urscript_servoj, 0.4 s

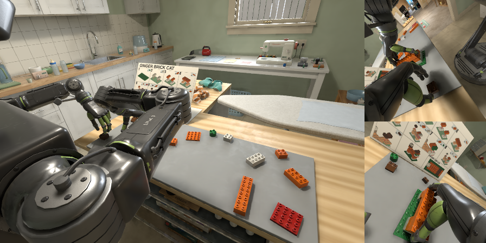R joints 90 -8 -94 87 54 -96 104, 456 135 69, 0 0 -100, 98 -18 0, 96, tips 15 -23 117, 21 116 118, 4 115 121, -12 110 120, -28 107 100. L joints 44 73 -41 106 113 -78 -62, 386 299 60, 1 -3 -100, -6 100 -3, 46, tips 15 -16 124, 24 -77 125, 6 -77 125, -10 -40 66, -21 -39 59. Torso joints 376. Base. Camera 0 -407 490, 72 47 -51, 52 -86 -6
servoj([1.5743, -0.1360, -1.6372, 1.5112, 0.9501, -1.6696, 1.8200]) # right
rq_move(0) # right
set_thumb([0.015, -0.023, 0.117]) # right
set_index([0.021, 0.116, 0.118]) # right
set_middle([0.004, 0.115, 0.121]) # right
set_ring([-0.012, 0.110, 0.120]) # right
set_little([-0.028, 0.107, 0.100]) # right
servoj([0.7658, 1.2765, -0.7110, 1.8448, 1.9691, -1.3590, -1.0805]) # left
rq_move(134) # left
set_thumb([0.015, -0.016, 0.124]) # left
set_index([0.024, -0.077, 0.125]) # left
set_middle([0.006, -0.077, 0.125]) # left
set_ring([-0.010, -0.040, 0.066]) # left
set_little([-0.021, -0.039, 0.059]) # left
set_torso([0.376])
set_base([0.000, 0.000, 0.0000])

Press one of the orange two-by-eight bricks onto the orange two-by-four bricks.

servoj([1.5439, -0.1296, -1.6313, 1.4786, 0.9729, -1.6401, 1.7838]) # right
set_thumb([0.013, -0.011, 0.121]) # right
set_index([0.021, 0.099, 0.124]) # right
set_middle([0.005, 0.103, 0.123]) # right
set_ring([-0.012, 0.108, 0.121]) # right
set_little([-0.028, 0.107, 0.101]) # right
servoj([0.7676, 1.2728, -0.7118, 1.8390, 1.9683, -1.3621, -1.0822]) # left
set_ring([-0.010, -0.040, 0.065]) # left
set_little([-0.021, -0.040, 0.058]) # left
set_base([0.000, 0.000, -0.0001])
